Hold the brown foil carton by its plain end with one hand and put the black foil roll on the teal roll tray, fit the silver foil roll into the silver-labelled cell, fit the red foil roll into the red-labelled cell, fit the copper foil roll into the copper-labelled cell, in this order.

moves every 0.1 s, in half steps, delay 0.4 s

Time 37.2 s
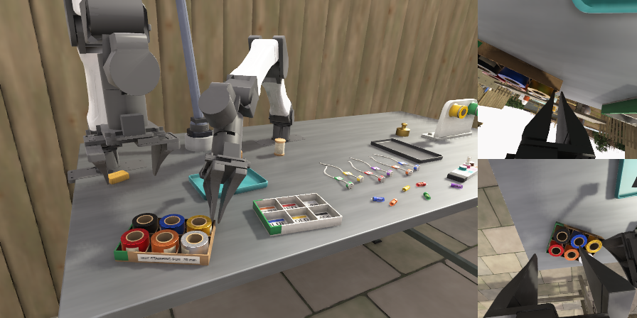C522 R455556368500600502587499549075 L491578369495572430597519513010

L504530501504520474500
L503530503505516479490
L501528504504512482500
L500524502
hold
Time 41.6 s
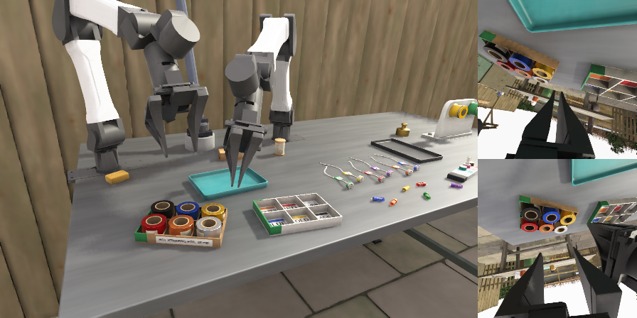C522 R473553383527582449588500547055 L499568383490571430598518505010

hold
hold
hold
hold
hold
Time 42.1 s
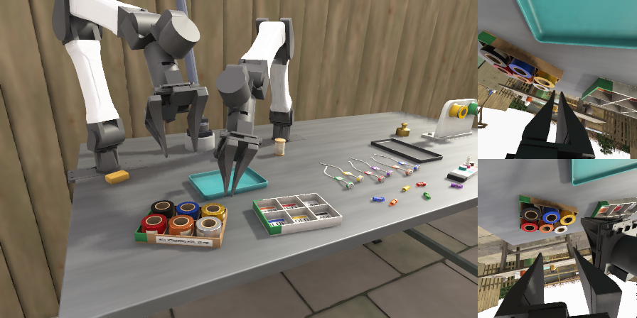C522 R473553383527582449588500547055 L497571383492572431597520511010

L493518486500500502500
L489526483499502504500
L488534481
L489538483501502504500
hold
L491518486
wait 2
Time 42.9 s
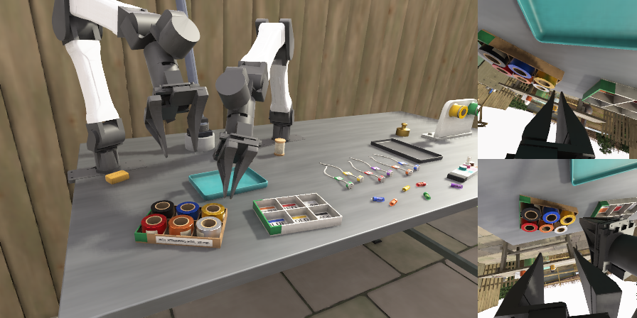C522 R473553383527582449588500547055 L497574382492572431597521511010

hold
hold
hold
L497518487498500502500
L501528486
L501536486500498500500
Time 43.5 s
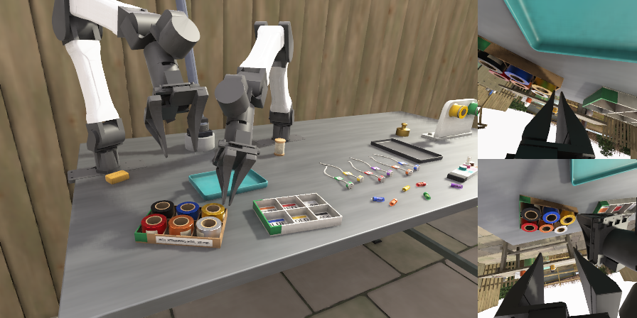C522 R473553383527582449588500547055 L496576381491572431597521510010

L503540488
L504538493
L504530493
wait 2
L504522499504506491500
L506522501504514482500
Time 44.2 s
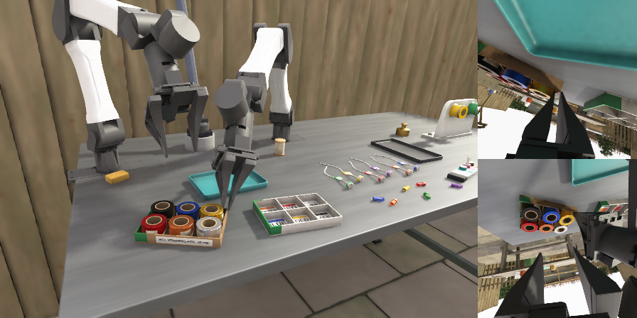C522 R473553383527582449588500547055 L496579380492572431597521510010

L506524499503520476500
L507524497504522472500
L509522496504520474500
L509522498503516478500
L506520499
hold
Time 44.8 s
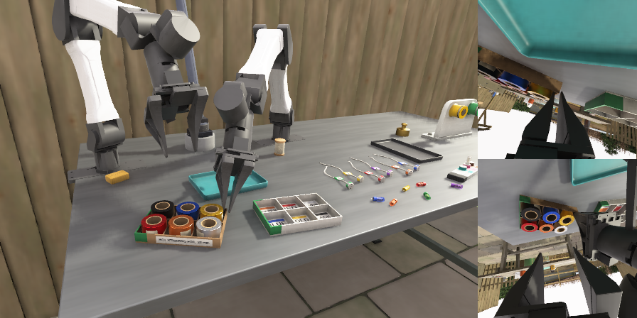C522 R473553383527582449588500547055 L496579379492572431599516504010

hold
R494500501500496498500 L506520501504504491500
R484502498500492498500 L508522502505504489500
R467500493501494496500 L510526502505506485500
R452500485 L510532502507508479500
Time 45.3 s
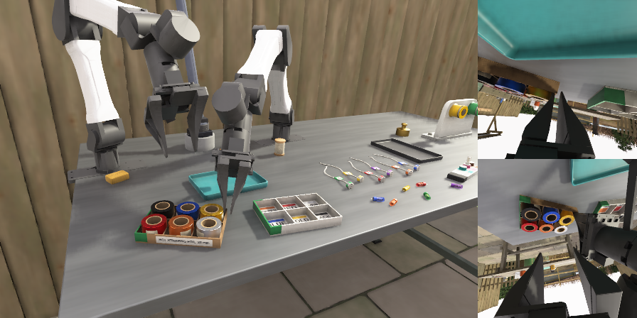C522 R473553383527582449588500547055 L496579379492572431600509498010

R451496483499498496500 L510534502507512477500
R462496487499498496500 L510532502506514475500
L508528502503514478500
L504526499500512482500
R498500500498496498500 L502526498
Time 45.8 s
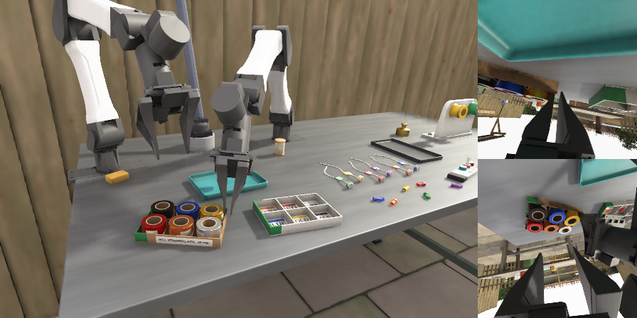C522 R467554381527582450589499546055 L496580378492572431600505494010

R498500500
L502526498
hold
L504526501503504488500
hold
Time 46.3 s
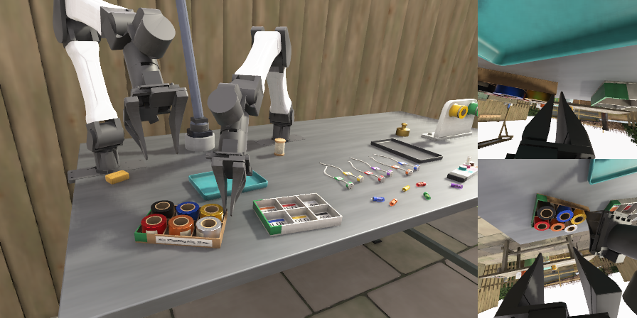C522 R464554381528582451588498547055 L496580378493572431599500490010

hold
hold
L499528504505502489490
L497532505507500489500
L499532506
L499532506508500492500
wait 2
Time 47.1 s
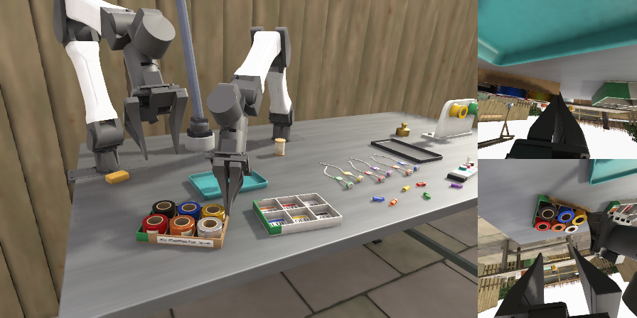C522 R464554381528582451588499547055 L496580378494572430599499489001

hold
L497486495499500496500
L493442484490500500500
L490414479485500501500
L487396477483500502500
L485390474
L484390472480500506500
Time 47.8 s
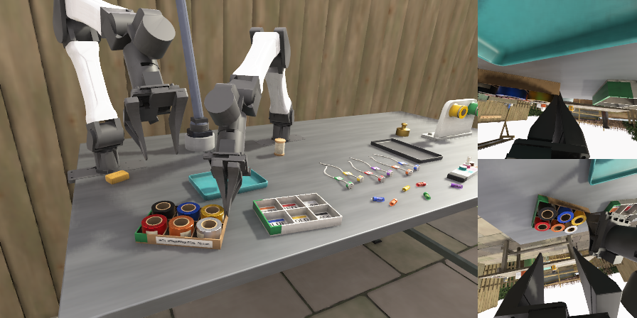C522 R464554381528582451588499547055 L496580377494572431599498490001

L484396470
hold
hold
hold
hold
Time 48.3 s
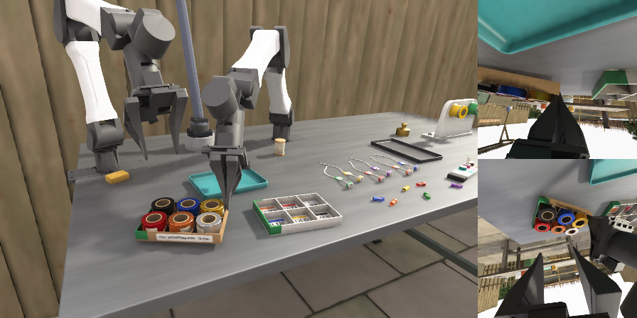C522 R464554381528582451588499547055 L496575377495573432599496489001

L484414470
hold
hold
R501496494497500497500 L481404473477502509500
R504496493495502495500 L484394478478506507500
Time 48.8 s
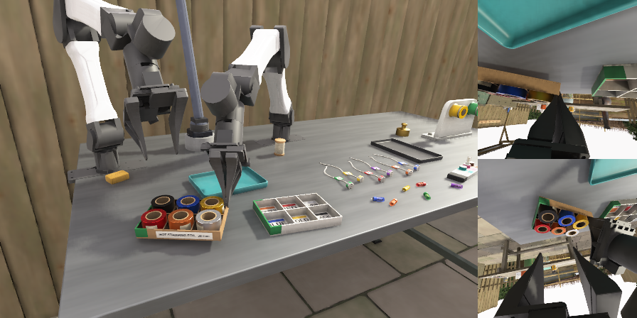C522 R464554381528582451588499547055 L496575378496574432599496489001

R512494490489504493500 L496382491478514507500
R524496495482508490500 L514370501475520509500
R538504515478506489500 L540364513473524512500
R551510538474502488500 L565374523470524514500
R563512555476498488500 L581396520470520514500
R571506557478496489500 L579420514473516512500
R580494547480498489500 L552434508
R581486531484500488500 L520440502477514511500
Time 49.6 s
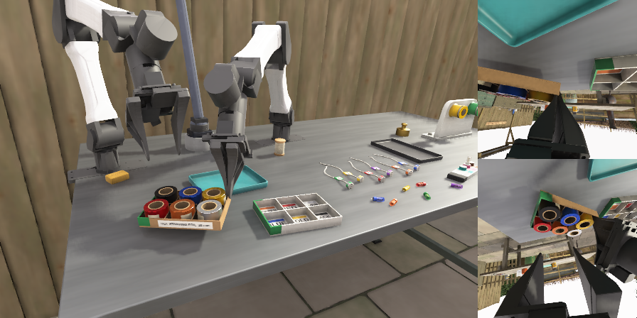C522 R467555382530579446588499547055 L500568383491574433598495482001

R557504513491504496500 L497438493
R531520501496506501500
R514514493
hold
hold
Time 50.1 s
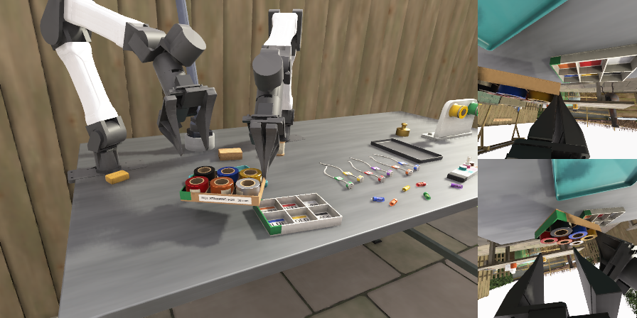C522 R480557394537573443584501555055 L516565391488573433597496478001

hold
hold
hold
hold
R510510500500500498500
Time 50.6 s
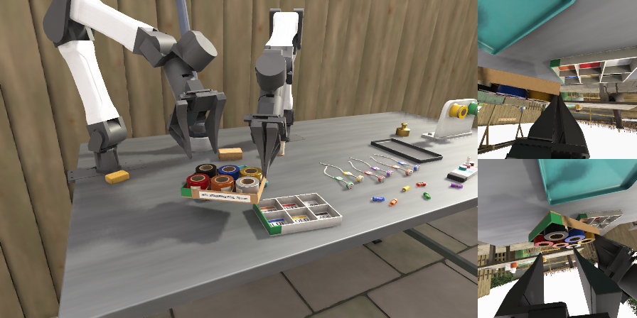C522 R482559394535573441585502553055 L515565391485573433597497475001

R518516502504498499500
R518528502505496503500
R516540502508496508500
R514542501508496508500
R512538501506498508500
R510532500505498505500
R508524500503498503500
R508518500
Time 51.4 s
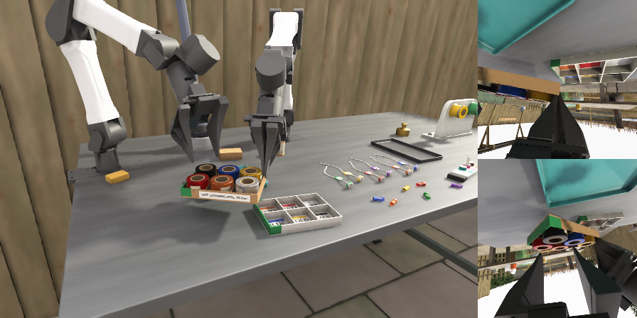C522 R483562394533575443584503554055 L515565391485573433597497475001

hold
hold
R504510501502498500460
R504512501502498500460
R504512501502498500460
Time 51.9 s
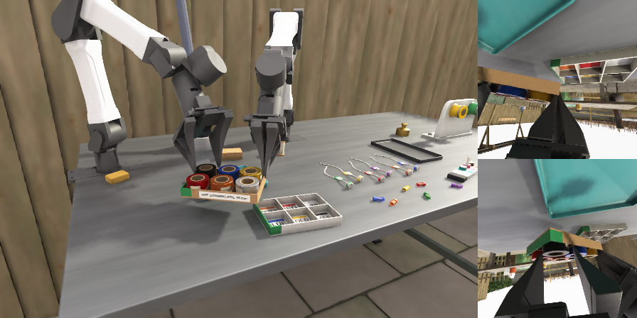C522 R483566394531578445584505554055 L515565391485573433597497475001

R504512501502498500490
R503512503502498500490
R503512503502498500490
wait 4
R503496503501498496500 L485436476477502509500
R505478503498498491500 L484440478479502510500
R508462502495498485500
R511442498493500478500 L486440478
R509426496488500473500
R507418495488504471500 L486444478481502510500
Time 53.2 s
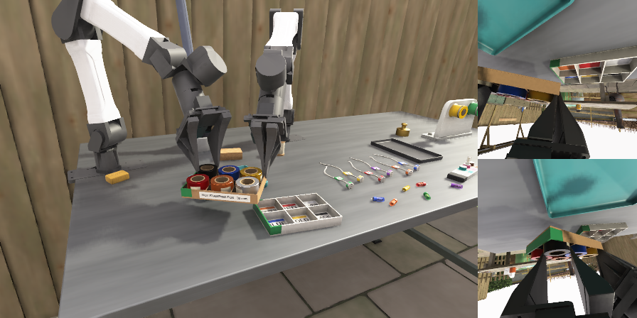C522 R483566394531577445584505554044 L515565391485573433597496475001

R502426500488508479500 L488454473486504509500
R496442509492514492500 L492466463488504508500
R504470536496516507500 L497464448
R520492566500514516500 L504462435488502510500
R541512589503510521500 L509464432
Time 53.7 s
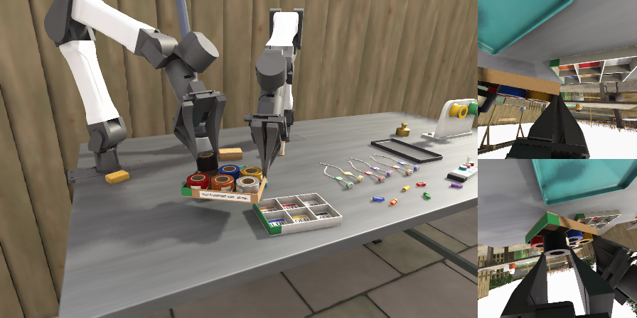C522 R483557394539571441584498554044 L516565391485573433597496475001

R553532600505506522500 L509470443488500508500
R546554588504506519500 L503474460
R536566568501506515500
R516580538499508512500
R503584515
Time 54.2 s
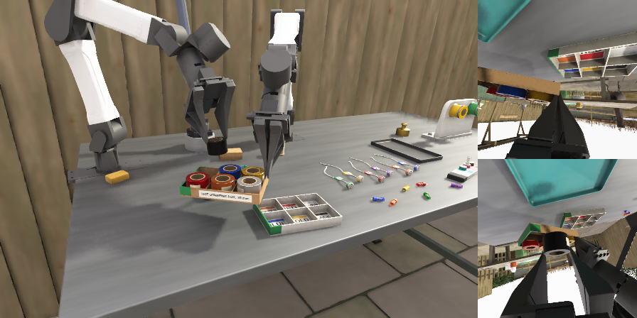C522 R490555406535573441585503553044 L518563385485571432597498476001

R494572501497508505500
R491558496
R499534496496504499500
hold
hold
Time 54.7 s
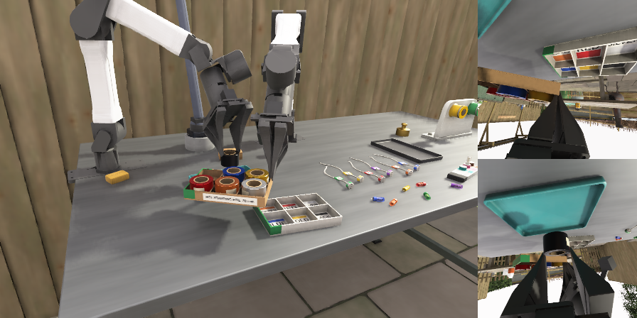C522 R493568415527577442584511553044 L518563384485572432597498476001

hold
R507514495498502500500
R507524497498502502500
R505534497499500506500
R503540497498500508500
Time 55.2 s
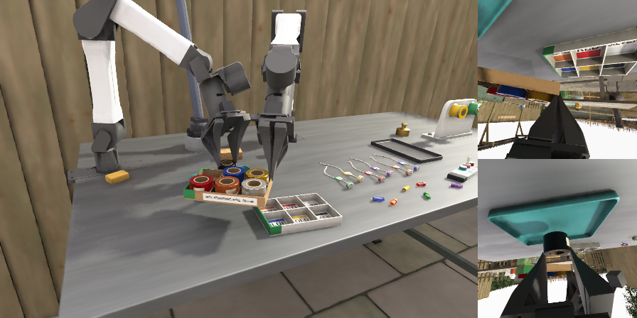C522 R493572415526577442585511552044 L518563384485572432597498476001

R503540497498500508500
R502536498499500506500
R506530499499500506500
R507524497
R507518497
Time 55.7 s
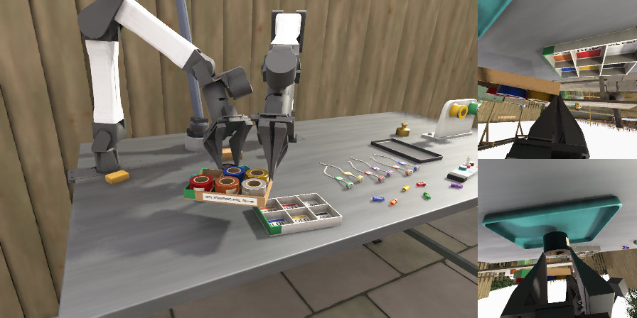C522 R493575415524577441584513552044 L518563384485572432597498476001

hold
hold
hold
R504512501500500502511 L487468475
R504508501500500500500 L485466476487504505500
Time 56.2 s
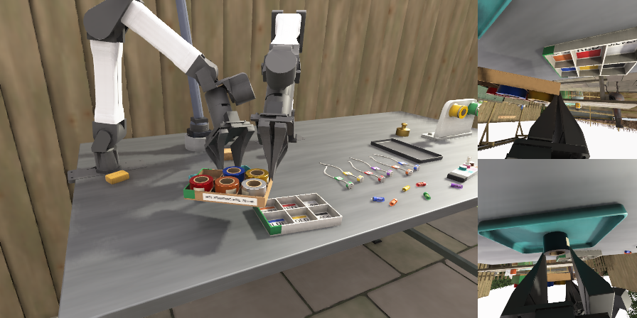C522 R494578415523577441584514552044 L518563384485572432597498476001

R504506499 L485464476
R502500498
R496488501500498500500 L485464474487506505500
R489472504502494502500 L485462474484508507500
R492442508502486498500 L486452482480516506500
R502410511503476495500 L490444498478524505500
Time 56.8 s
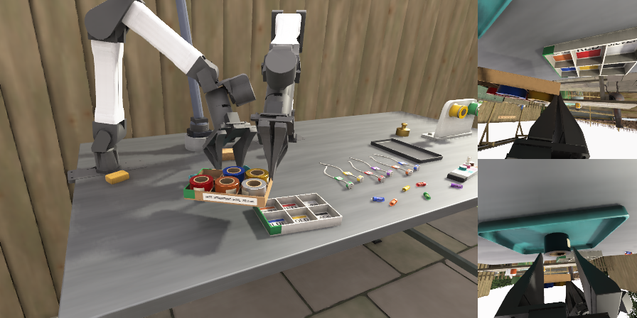C522 R494578415523577441584515552055 L518563385485572432597498475001

R522382511501464488500 L503444525478534505500
R545372510500456482500 L520448558480544506500
R565382511497448477500 L537446582480550506500
R575404511497444477500 L545446592480554508500
R579430512495440478500 L544456604484558509500
R583446513495438478500 L538468613488562510500
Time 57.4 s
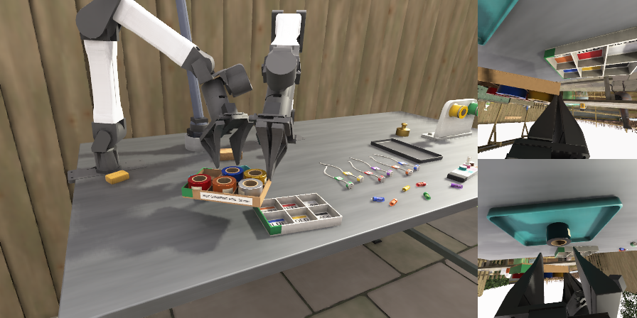C522 R494568416530577444580512559055 L518565388479572434594497467001

R583460513497438479500 L536478621492562508500
R585472515496438481500 L536482623494558509500
R584478517498438481500 L532482614493552511500
R582486519498438481500 L525480598493546511500
R580492520500438484500 L516478575491540512500
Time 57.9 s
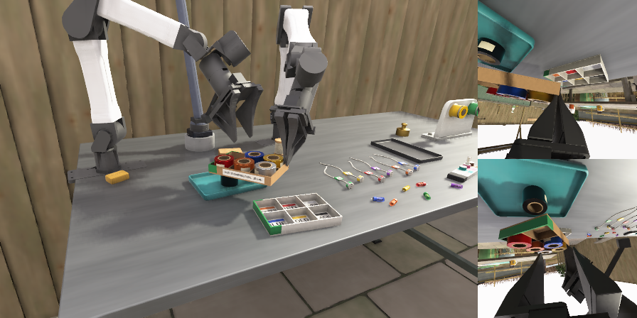C522 R504556418552573455561506579055 L531563408463572441584498446001

R578494520500438484500 L506478557491532512500
R578492516500442482500 L499480541491526512500
R582490510501448480500 L493480529
R581496504500458482500
R572508500500466484500
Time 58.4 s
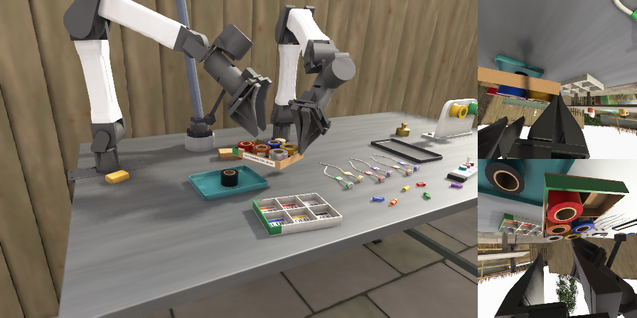C522 R515555421568569475533502594055 L541564426451573451570500429001

R549528501500476492500
R522540501500484498500
R510534500 L485478505
L485478505494504509500
R500520498
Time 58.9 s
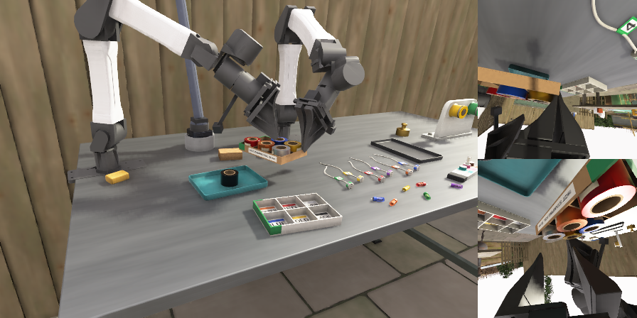C522 R525557422576565494509499600055 L543564430447572455565500424001

hold
hold
hold
hold
hold
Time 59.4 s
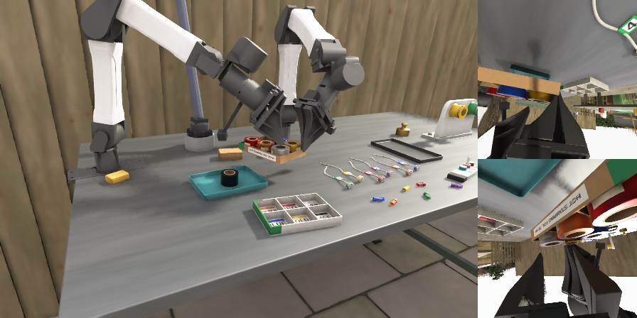C522 R527560423576565497504499600055 L543564430447572455564500423001

R498510491499504506500
R496506489498506508500
R494508488498508510500
R496510491
hold
R499512494
R499512496501504506500
R501510496
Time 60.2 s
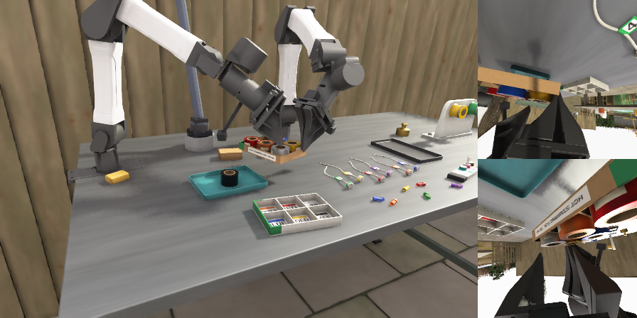C522 R527560422575565496506500600055 L543564430447572455564500423001

hold
R505510495500502502500
R510514494498502500500
R510522494
R510530494500502502500
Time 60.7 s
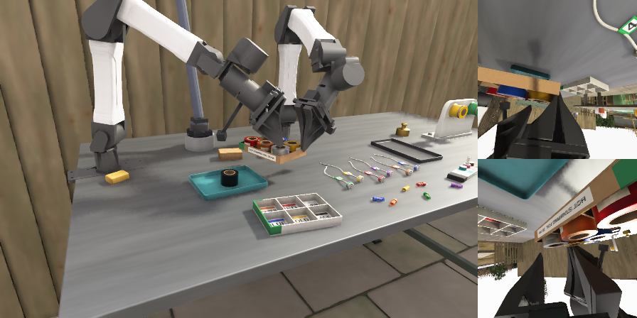C522 R526561422575566495506501600055 L543564430447572455564500423001

R507534495499502504500
R505536497501502506500
R503532497
hold
R503516497
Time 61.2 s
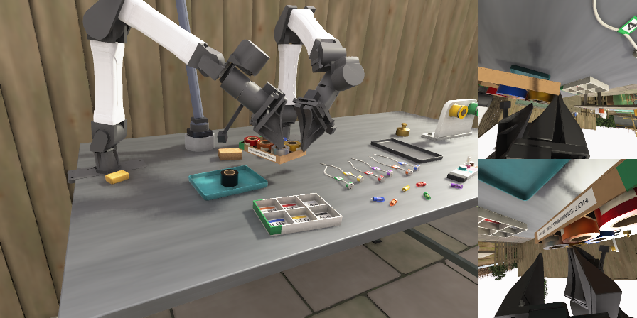C522 R527562422574567495506501600055 L543564430447572455564500423001

R503512497500502500460
R503512497500502500460
R503512497500502500460
R503512497500502500490
R503512497500502500490
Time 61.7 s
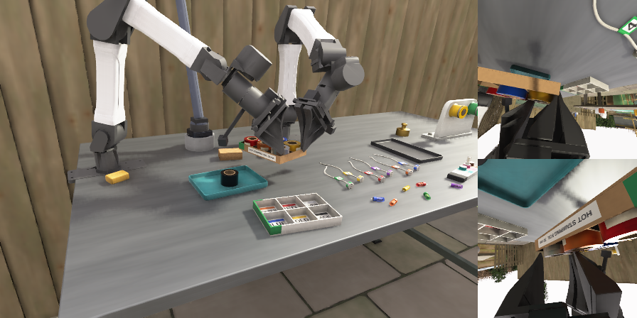C522 R527565422573568495506501600051 L543564430447572455564500423001

R503512497500502500490
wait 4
R505490497497502495500
R507470495496502491500
R512448494495502485500
R516426493495502478500
R513408495494500474500
R507402497494498474500
R499428494497496487500
R493464486501492504500
R497496458506494518500
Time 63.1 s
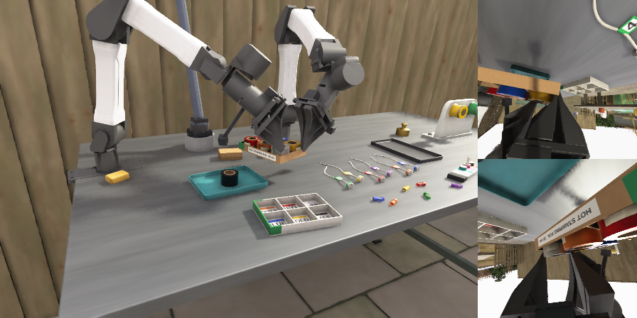C522 R527562422575566495506500600044 L543564430447572455564500423001

R507514422511498525500
R528530387510502527500
R541548372510504527500
R551564382509502523500
R555574402508500518500
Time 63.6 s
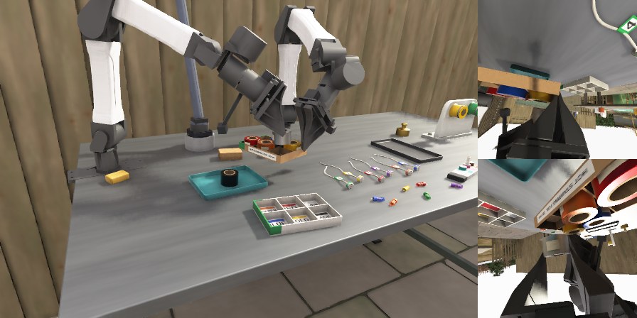C522 R528553417576565496505500600044 L543564430447571455564500423001

R551580429
R542580450506496510500
R534564469503496503500
R527542481500496498500
R523518487
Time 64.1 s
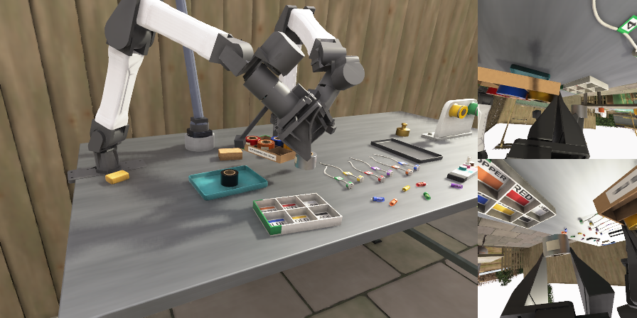C522 R540562394569572494511497599044 L543564430447571455564500423001

R523500487
R523492487496498489500
hold
hold
hold
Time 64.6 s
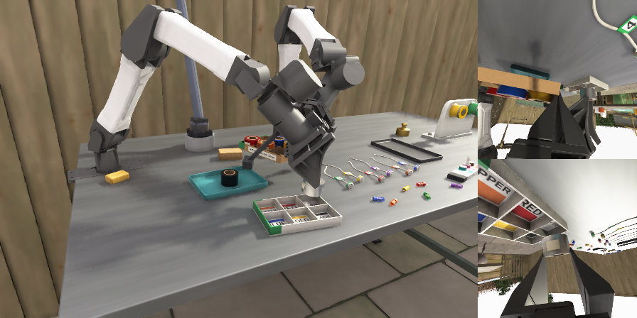C522 R542572392566575496511496599044 L543564430447571455564500423001

R515498489
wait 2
R498508491497502503500
R483518492497506512500
R481534494498506516500
R482548496500506516500
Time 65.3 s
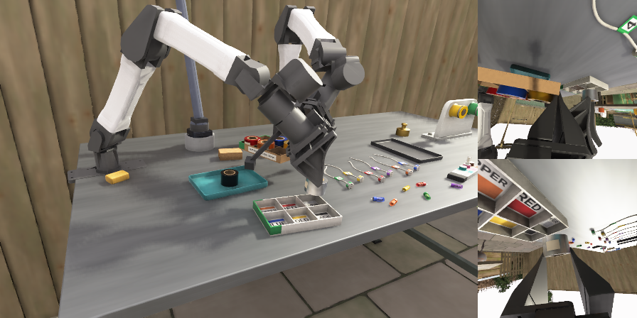C522 R543571391567574496510496599044 L543564430447571455564500423001

R495548493500504510500
R508546490499502504500
R512542490
R515536489498502500500
R514530491
hold
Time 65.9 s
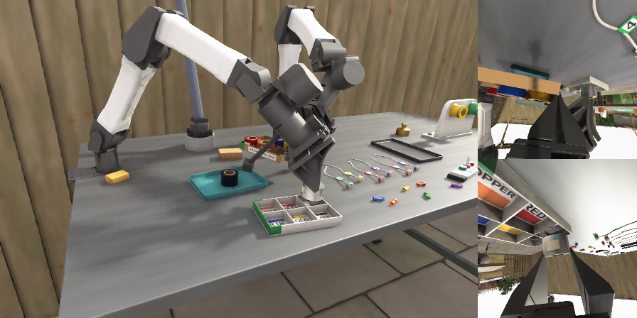C522 R541575391563578494512497599044 L543564430447571455564500423001

hold
hold
R510500492492502488500
R508494492488502481500
R501496494488502481500
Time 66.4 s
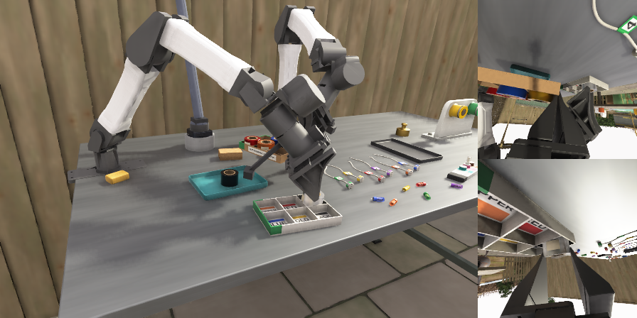C522 R542579391562578494513497599044 L543564430447571455564500423001

R493492496
R493492496
hold
R494490499
hold
